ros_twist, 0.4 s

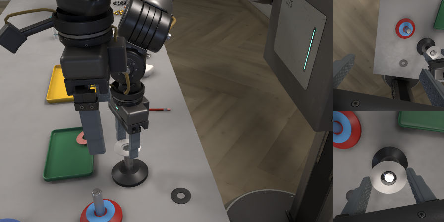R 535 119 99, 9 4 -99, 42 -91 0, 59. L 551 313 323, 0 0 -100, 0 -100 0, 110. Camera 481 693 603, -5 -81 -59, -100 8 -2

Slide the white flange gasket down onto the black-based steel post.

right_twist: {linear: {x: 0.000, y: 0.000, z: -0.104}, angular: {x: 0.00, y: 0.00, z: 0.00}}
right_gripper: {position: 0.049}
left_twist: {linear: {x: 0.000, y: 0.000, z: 0.000}, angular: {x: 0.00, y: 0.00, z: 0.00}}
left_gripper: {position: 0.110}
